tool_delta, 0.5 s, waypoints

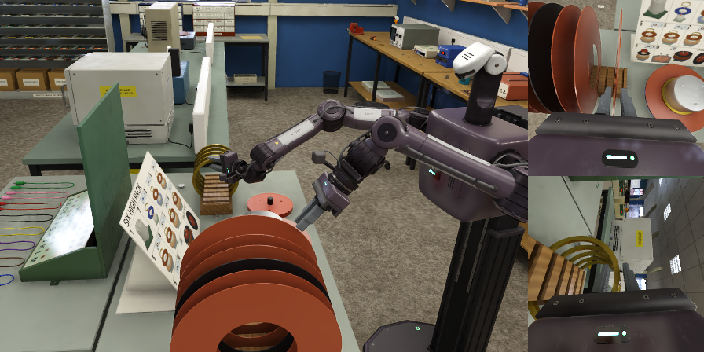R -181 678 1510, -76 10 64, -14 -99 -1, 24. L 97 538 868, -64 77 -8, -9 3 100, 16. Base. Camera 1680, 1 44 90, 100 -2 0

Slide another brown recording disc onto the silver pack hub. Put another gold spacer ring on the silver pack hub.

R499500500 L499500567500500500500 B500500500
